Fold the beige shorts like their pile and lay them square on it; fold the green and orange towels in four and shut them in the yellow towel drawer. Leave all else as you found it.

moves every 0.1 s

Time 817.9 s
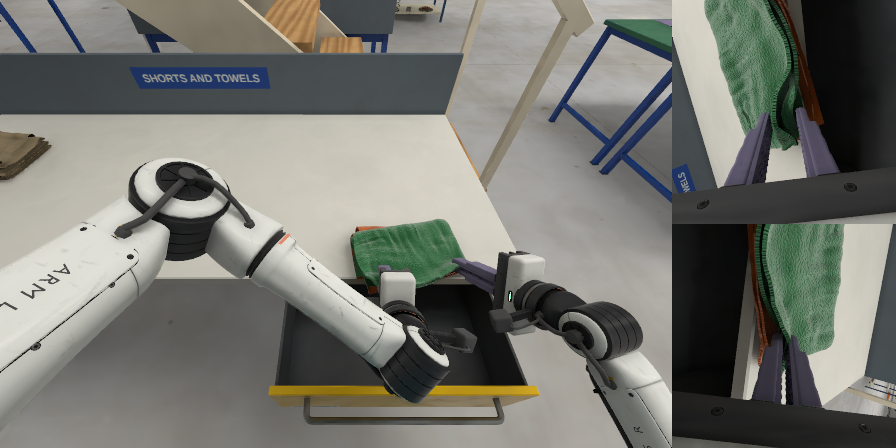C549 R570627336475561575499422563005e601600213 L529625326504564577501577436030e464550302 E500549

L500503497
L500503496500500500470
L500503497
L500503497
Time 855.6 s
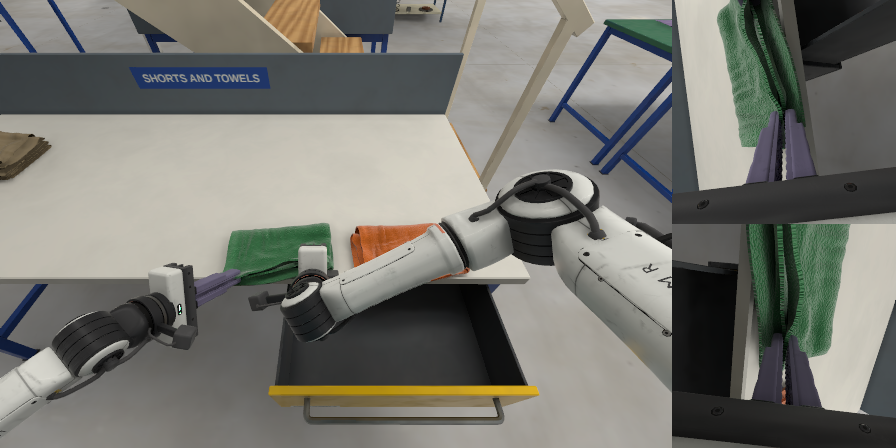C549 R492632341496567574499426567005e561554305 L448631330534560572500577436005e383581220 E500549

R500506501
hold
R501504500 L500500500
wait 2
R501503498
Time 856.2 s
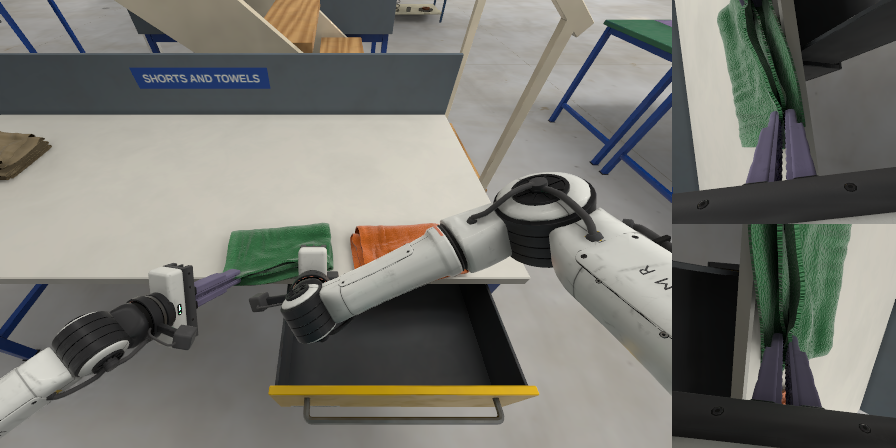C549 R492633341496566575500425566005e561555305 L449631330534560572500577436005e383581220 E500549

R501503495
R501503492
R501503490
R501503489
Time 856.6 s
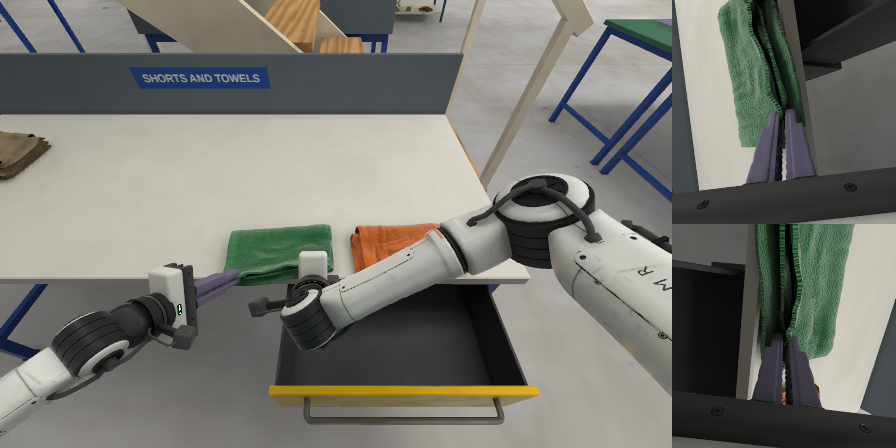C549 R492633339496566575500425566005e561555304 L449631330534560572500577436005e383581220 E500549

R501503488
R502503488
R501502489
R501502491
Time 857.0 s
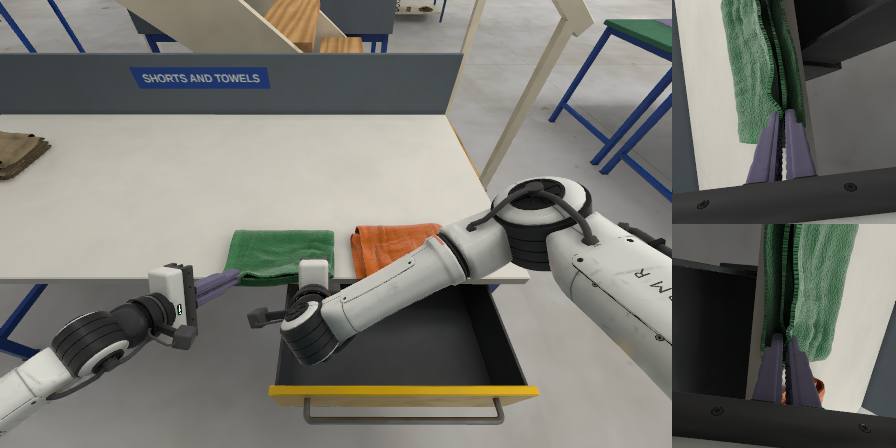C549 R493633335496566575500425566005e561556304 L449631330534560572500577436005e383581220 E500549

R501502492
hold
hold
hold
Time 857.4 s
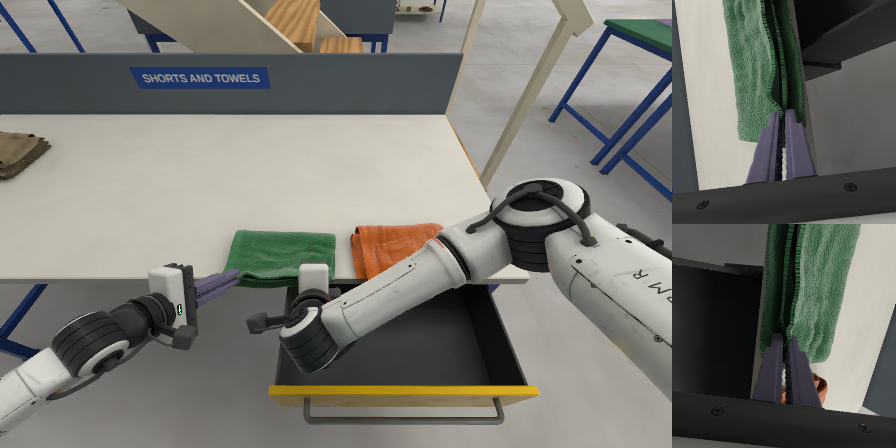C549 R493633333496567575500425567005e561557304 L449631330534560572500577436005e383581220 E500549

R499497499499500500520 L501499501500500500519
R498494499499500500540 L502498501500500500540e504505498
R499492499500500500540 L501497501500500500540
R499492498501500500540 L500497500500500500540
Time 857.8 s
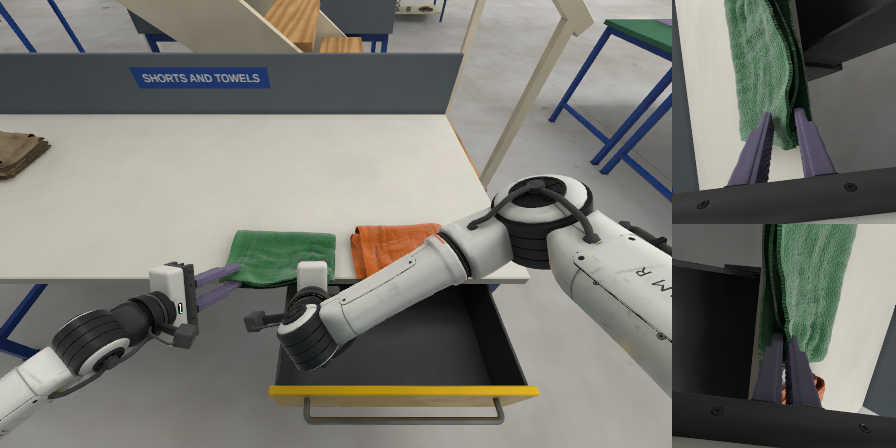C549 R493631332496567574500426567011e561555304 L449630330534561572500576435037e384582220 E500549

R499494495500500500540 L500497498
R499496492500500500531 L500498495500500500518
R500496491e495495501 L500498493
R500497491500500500525e494492502 L500498493500500500509e504502490
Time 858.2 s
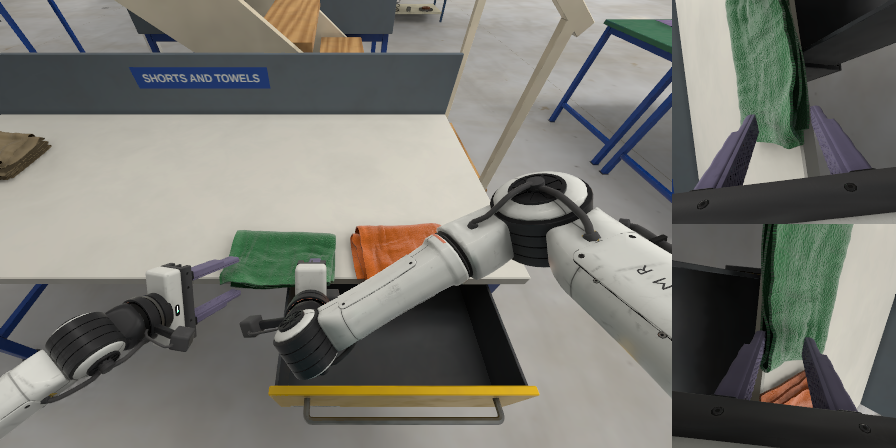C549 R492628329496567574500426567045e560554304 L449629328534561572500576435063e383581218 E500549

R500497491e495494501 L500498494e506504489
R500498492 L500498495e504503492
R500499495 L500498497
R500500498
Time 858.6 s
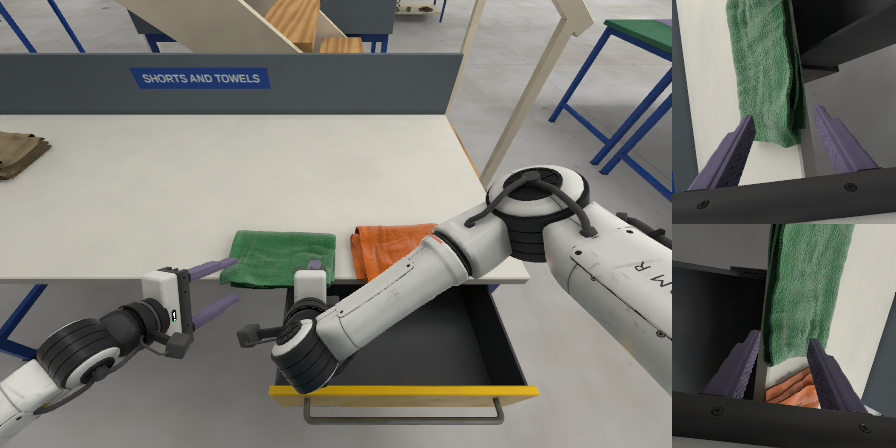C549 R492628326496567574500426567068e558553305 L449628326534561572500576435071e385582215 E500549

hold
hold
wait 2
R501504501500500500503 L502503501500500500503
R501507501500500500506 L504506501500500500506
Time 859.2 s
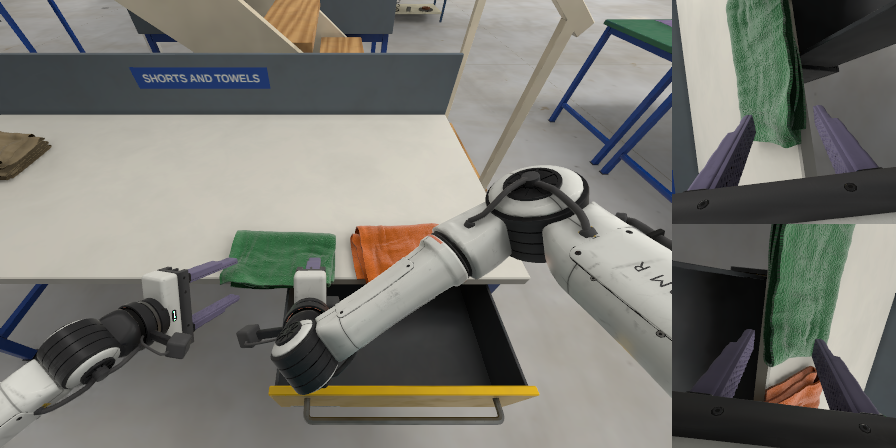C549 R493628326496567574500426567070e558553305 L449629326534561572500576435071e385583215 E500549

R501509502 L506508502
R500509503500500500509 L506508502500500500508
R501510504 L506509503
R501511505 L507510504e513513500
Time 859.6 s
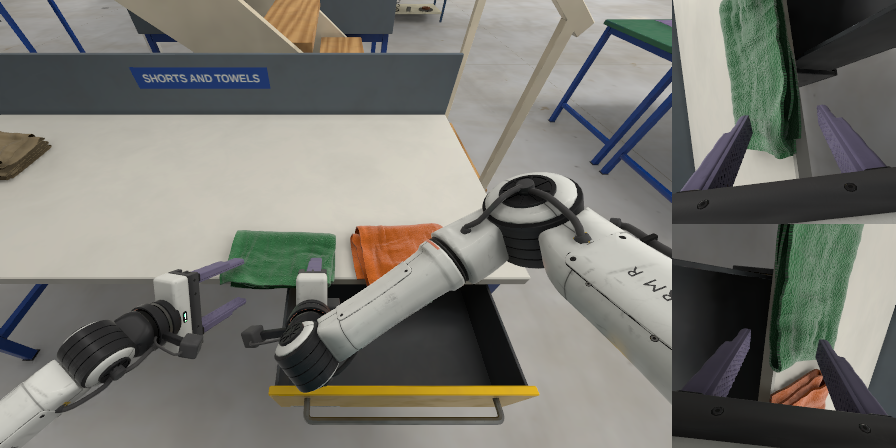C549 R493632328496567574500426567079e558555304 L452632327534561572500576435079e389586216 E500549

R501512507 L507511507
R502511510 L507511509
R501507513 L505507511
R501502515 L503502513
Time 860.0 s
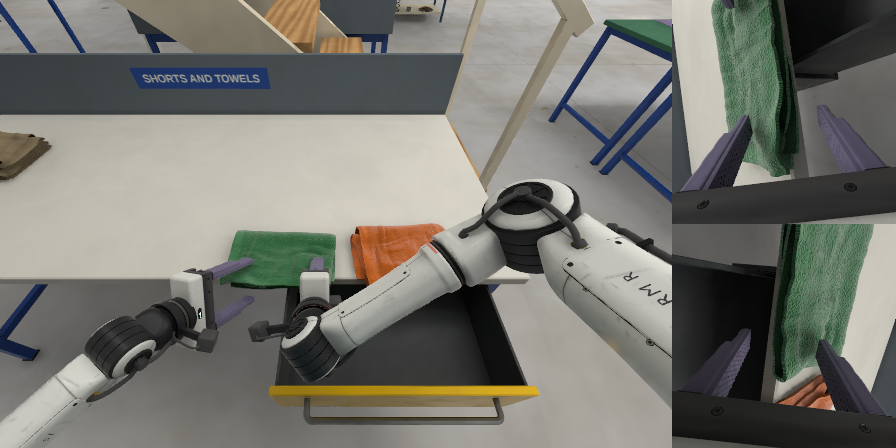C549 R493637332496567574500426567079e559557304 L455637331534561572500576436079e393592218 E500549

R500498516 L501499513
R500497515500500500497 L500497513
R500494510 L499494509
R500491503 L499491504500500500486
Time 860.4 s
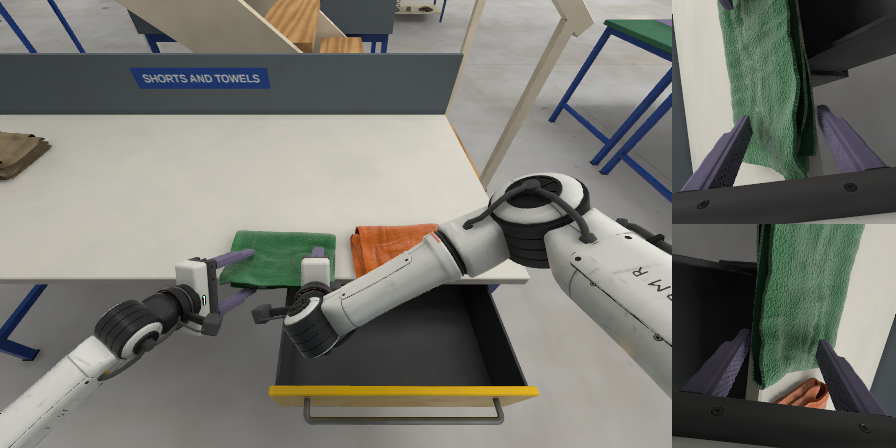C549 R493635338496567574500426567079e560555304 L455635336534561572500576435079e394593223 E500549

R500490500500500500486 L500490500
R500491499500500500466 L500491500500500500467
R500491500 L500493499
R500489505 L500494498
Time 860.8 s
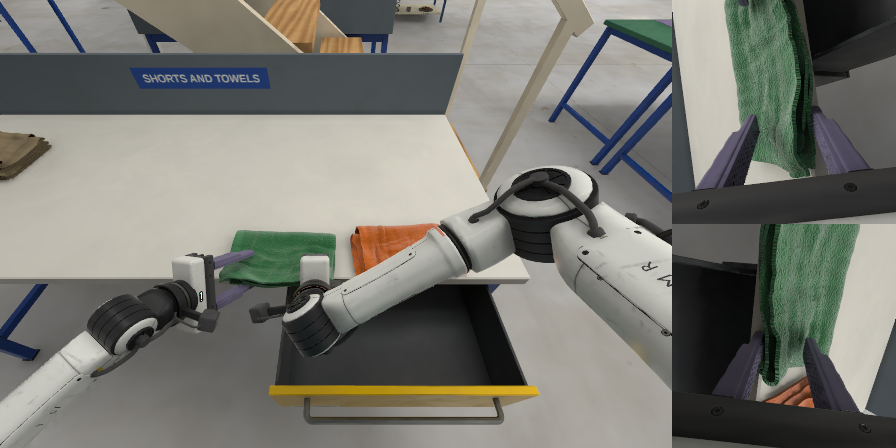C549 R493632336496568573500427568045e561553305 L455633335534562570500575434052e393592223 E500549

R500494502
L499494504
L500500500501500500500
hold
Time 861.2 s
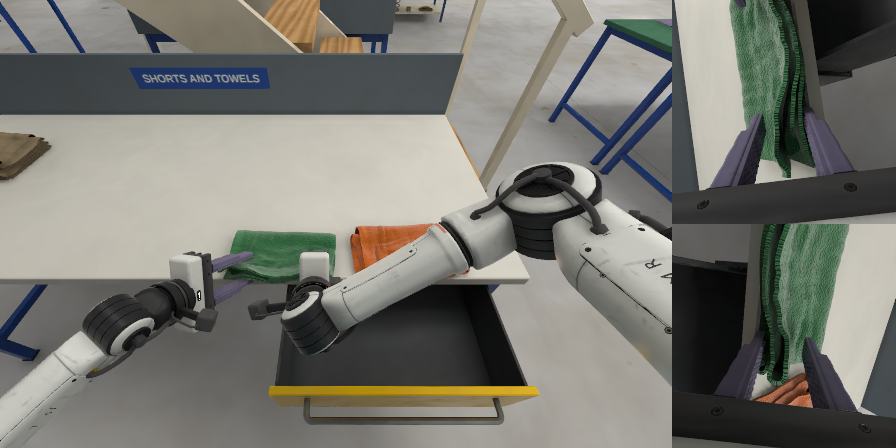C549 R493631337496567574500426567045e561552305 L455631336534561572500576435045e392591223 E500549

hold
hold
hold
R500501499500500500480 L500501499500500500480
R500502498500500500464 L500502498500500500464
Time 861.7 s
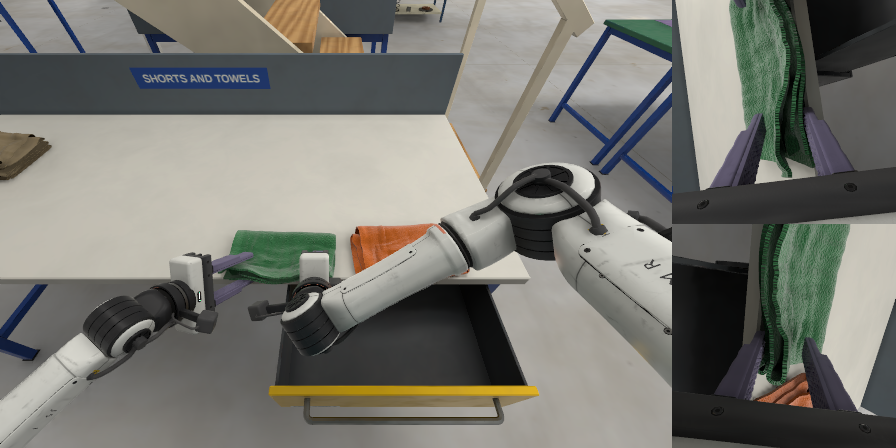C549 R493631337496567574500426567045e561552305 L455631335534561572500576436046e393591223 E500549

R500503497 L500502497
R500503496500500500460 L500503496500500500460
R500504495500500500460 L500504495500500500462
R500504494500500500474 L500505495
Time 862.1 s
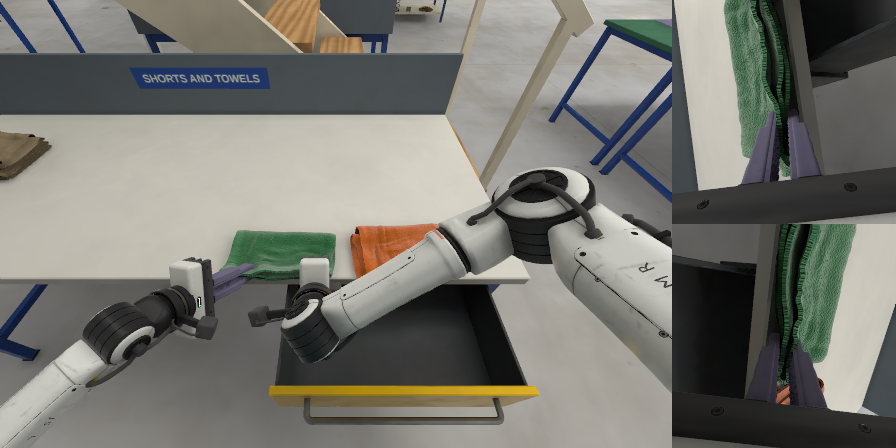C549 R493633335496567574500426567011e560554305 L455633334534561572500576436010e393591221 E500549

R500504495 L500504495
R500503496 L500503496
hold
hold
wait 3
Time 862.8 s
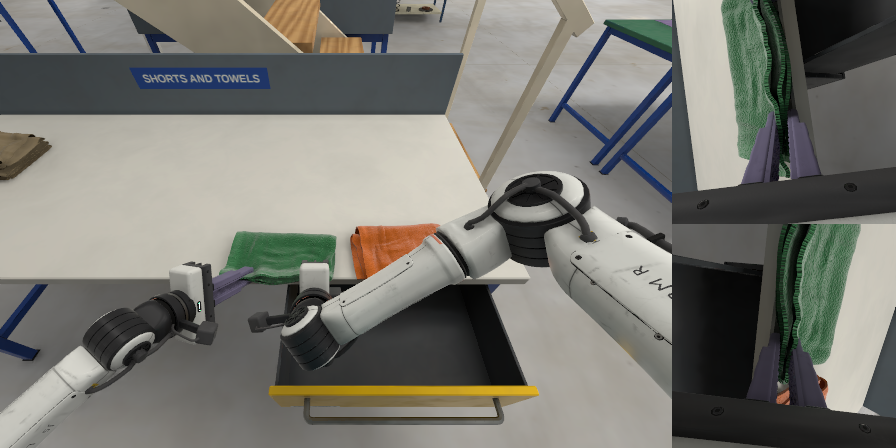C549 R493633333496567574500426567011e560555304 L455633332534560572500577436010e393591219 E500549

R500494499496499500500 L500494499496500500500
R500487497492499501500 L500487498492499500500
R500484497491500501500 L500484498490499501500
R500484496491500501500 L500483498491500501500
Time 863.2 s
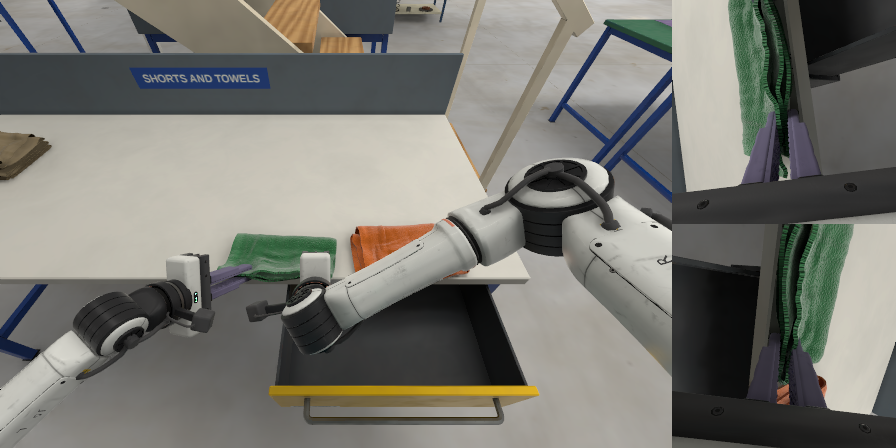C549 R493629332495573568500432573011e563550306 L455629332533567566501570429010e391590225 E500549

R500483496490499500500 L500483497490500500500
R501482494489499500500 L501482495489500500500
R502480491489500500500 L502480492489500500500
R503478488489500500500 L503479488488500500500
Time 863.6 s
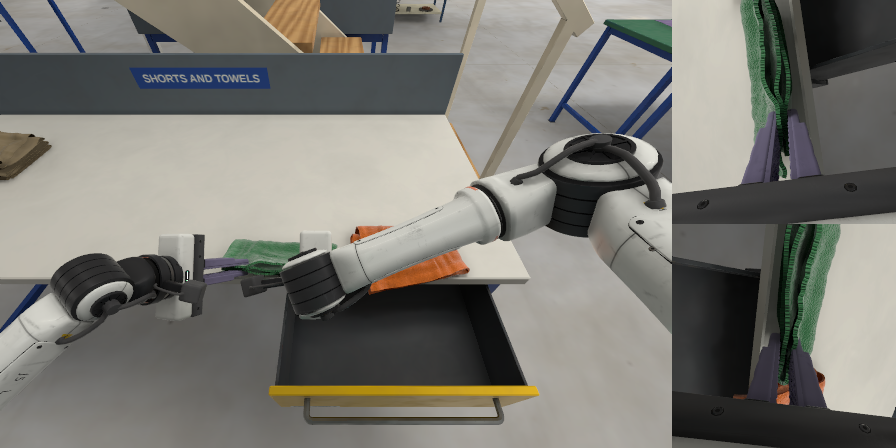C549 R494621329494583556499444583011e568544307 L455621329533576556501559419010e388587234 E500549

R505479485488500500500 L505479484487500500500
R506481482487500500500 L506481482486500500500
R509485480487500500500 L508486479487501500500
R512491478488500500500 L512491478488501500500
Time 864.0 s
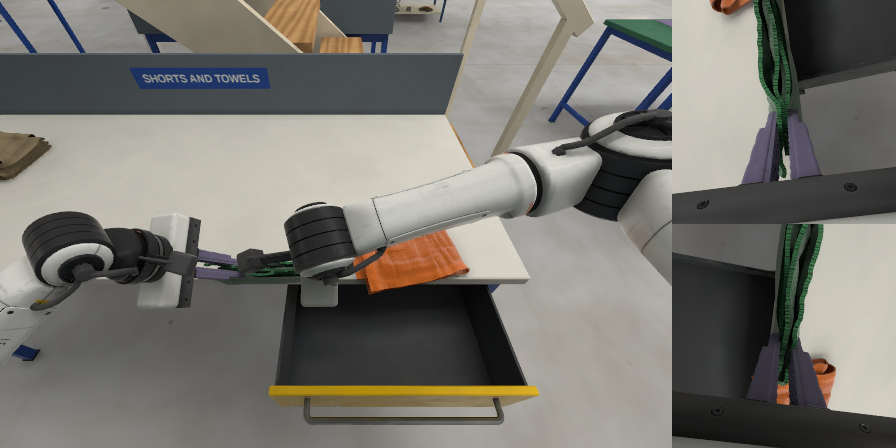C549 R497613322494591540499460591011e574538307 L458613322533585540501542409010e388585244 E500549

R522495477490500500500 L522495477490500500500
R532497477491500499500 L532497477491500500500
R539499479492500499500e538493491 L539498479491500500500
R541500482493501500500 L541499482492500500500e529511531
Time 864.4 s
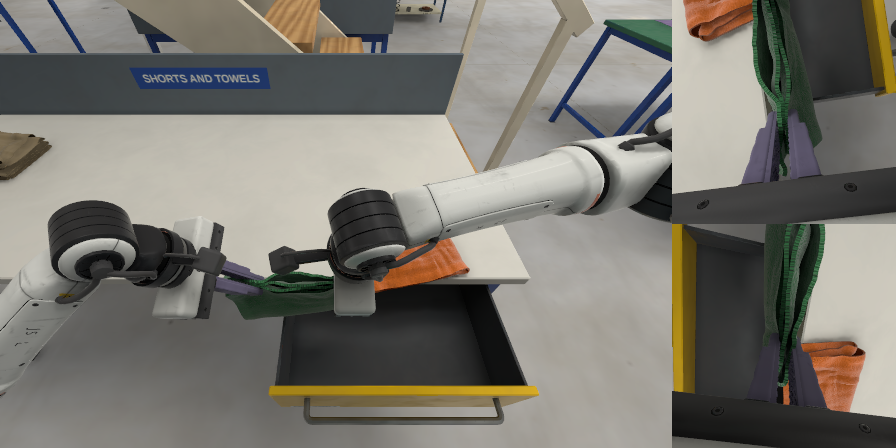C549 R509611313494596529499471596011e587536304 L471611312533590528501530405010e396589255 E500549

R541501486 L542501487e525505529
R542503491 L542502491499500500500e523501527
R544505495500500500500 L543504495501500500500e524499527
R544507498 L545507497e525497528
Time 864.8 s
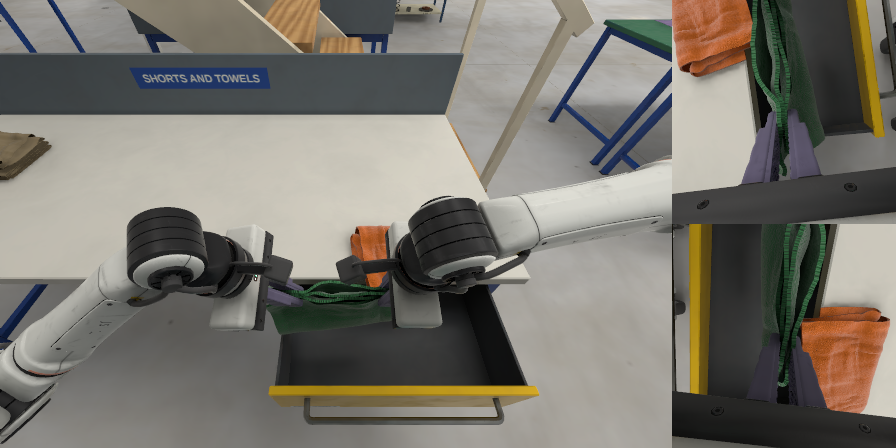C549 R528612308494596526500474597011e606536295 L489612308532591526501528404010e407590267 E500549

R544508498501499500500 L545508498501500500500e526494528
R543509499 L543509499501500500500e528495525
R541511498501500500500 L540510499502500500500e529498519
R539513498502500500500 L538512498503500500500e527498516
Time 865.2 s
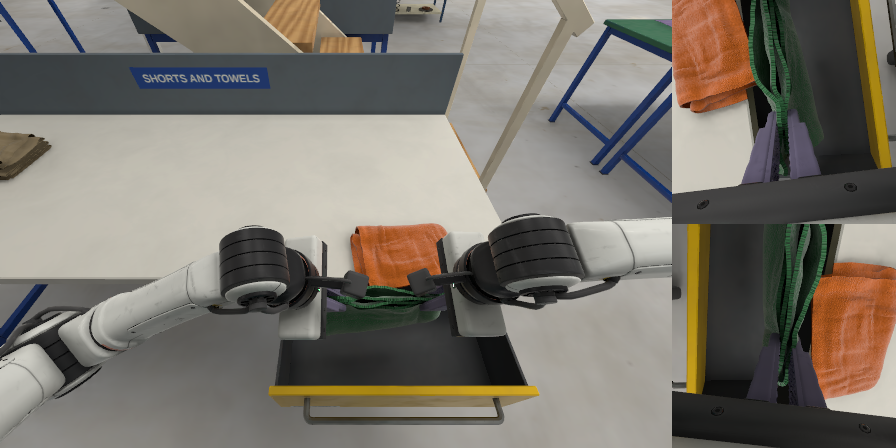C549 R546616308493596528499472596011e624537280 L508616308531591529501530405010e420588278 E500549

R537516498504500500500 L537515497504500500500e527500510
R536519498504500500500 L536519497504500500500
R533521498504500501500 L533521498504500500500e525505502
R530523499504500501500 L529523499504500500500e520500506
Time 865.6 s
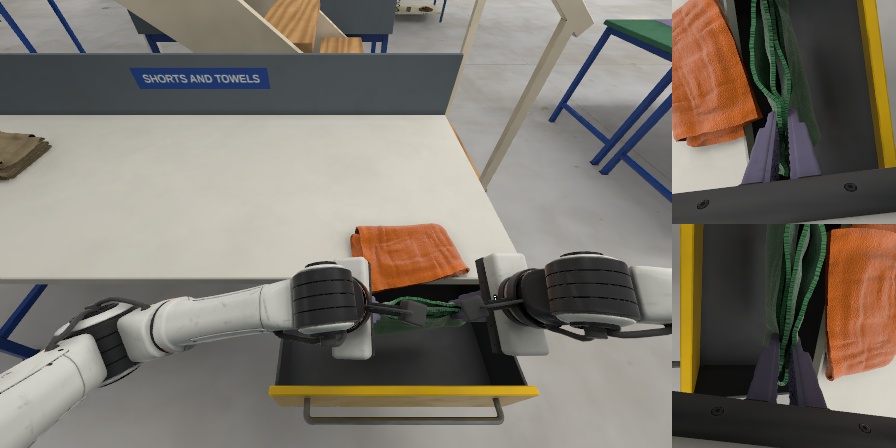C549 R562624307492594533499466594011e635539261 L523624307530589534501536407010e432589281 E500549

R525523501504500500500 L524523501504500500500e516499504
R520522503504500500500 L520522503504500500500e514498504
R515522506504500501500 L515522505504500500500e510495506
R512522508505500501500 L511522508505500500500e507493508
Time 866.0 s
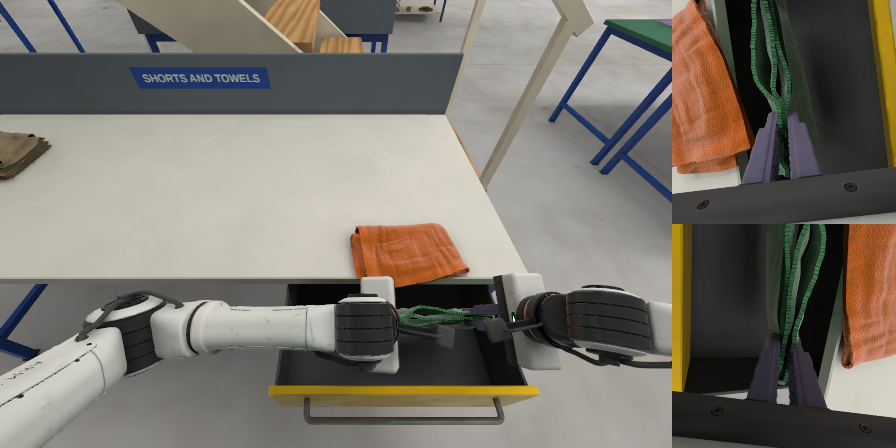C549 R571634309491592539499461592011e639541253 L533634308530587540501541409010e438588284 E500549

R508522510505500501500 L508522510505500501500e506492508
R506522511505500501500 L505522511505500501500e506492508
R504521512505499501500 L503521512505500500500e505491508
R502518512505499500500 L502519513504500500500e504491508
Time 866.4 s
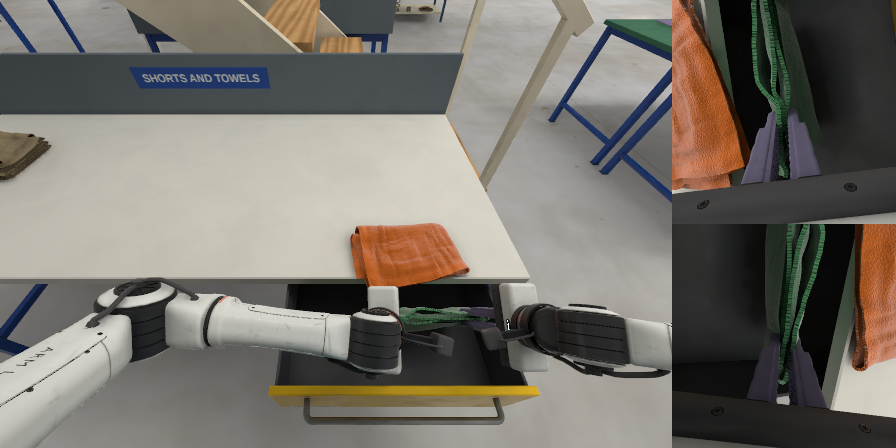C549 R574644313489589545499454589011e638544254 L535644313529584546501548412010e441584287 E500549

R500516514504500500500 L501516514504500500500e504491507
R500514515503500500500e496515504 L500513515503500500500e503495504
R500508510502500500500e498513498 L499508510502500500500e501498501
hold
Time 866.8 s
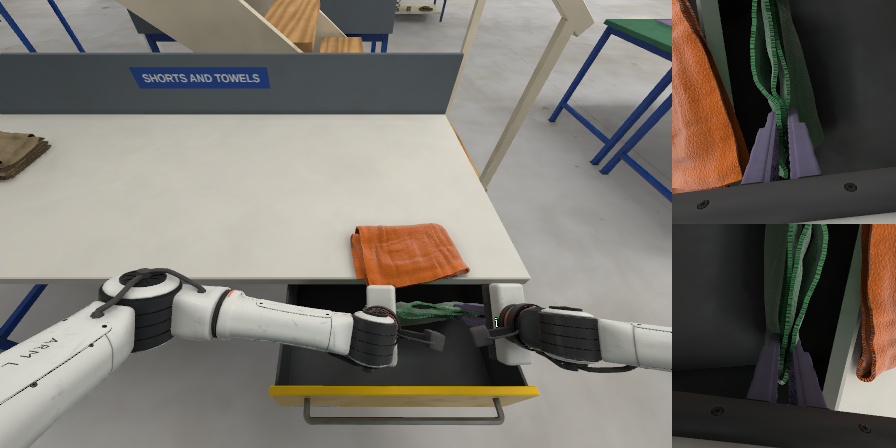C549 R574650318489587548499451587011e636549256 L535650318529582549501551414010e442582289 E500549

hold
R500499500501500500500
hold
hold
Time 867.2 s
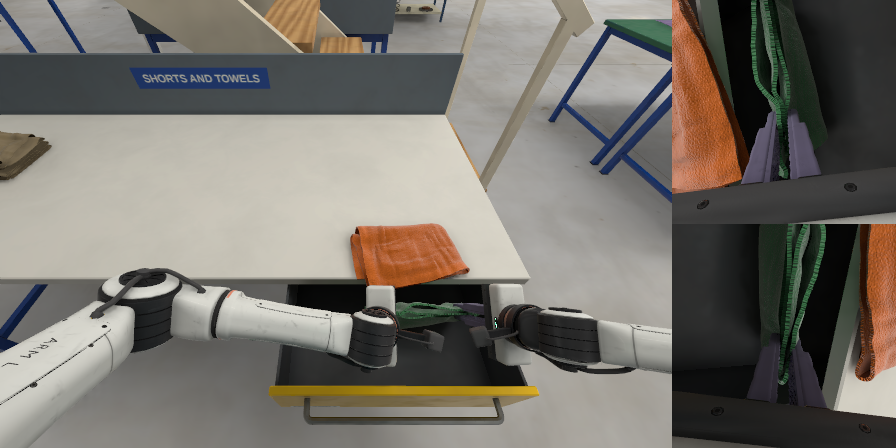C549 R574650319489586549499450587011e636550256 L535650318529582549501551414010e442582289 E500549

hold
R500500500501500500500
hold
hold
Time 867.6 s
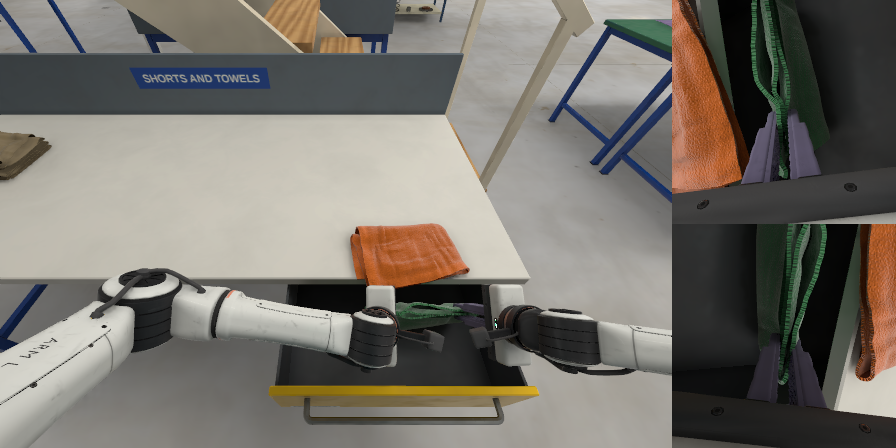C549 R574650319489586550499450587011e636550256 L535650318529582549501551414010e442582289 E500549

L500500500501500500500
hold
hold
hold
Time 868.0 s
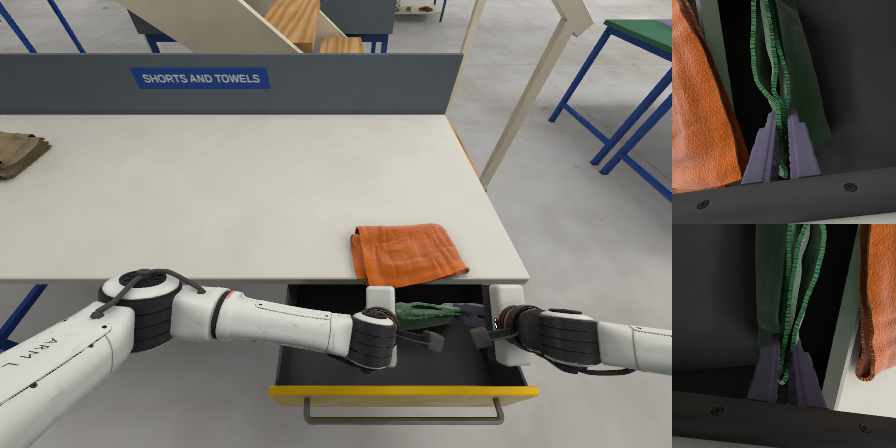C549 R574650319489586550499450587011e636550256 L535650318529582550501552414010e442582289 E500549

hold
R500505501500500500500 L500505501500500500500
R500510501499500500500 L500511501499500500500
R500513497497500500500 L500513497497500500500
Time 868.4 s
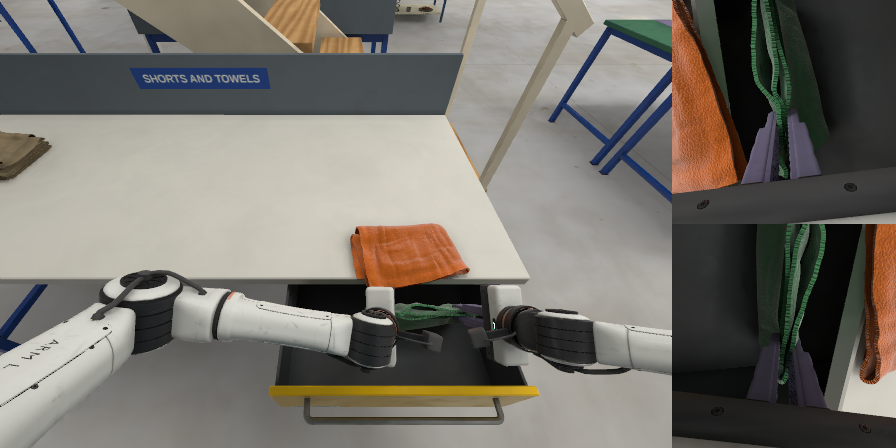C549 R574652319489587549499451587011e636551257 L535653318529583549501551414010e442583289 E500549

R500514491495500500500 L500513491495500500500
R500515485494500500500 L499514485494500500500
R500515481493500500500 L500516482493500500500
R500516485493500500500 L500517485493500500500
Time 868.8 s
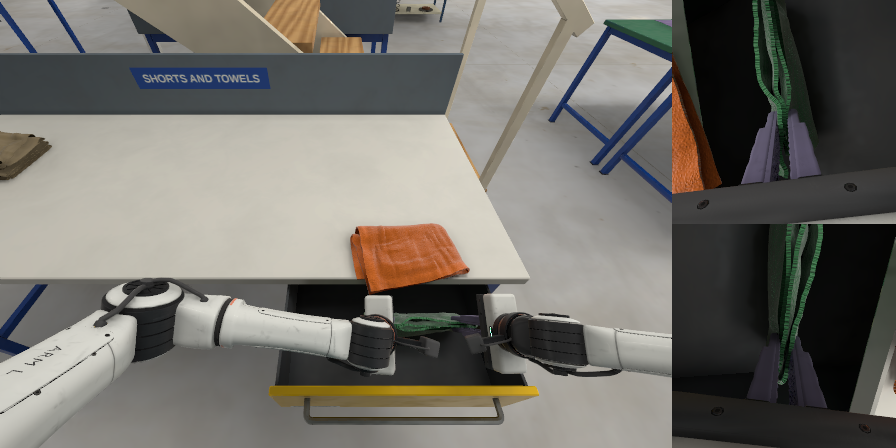C549 R574659313490590541499458591011e635552258 L535659313529586541501543410010e442585287 E500549

R500517491493500500500 L500517490493500500500
R500517495494500500500 L499516495494500500500
R500514497495500500500 L500513497495500500500
R500508498 L500508498
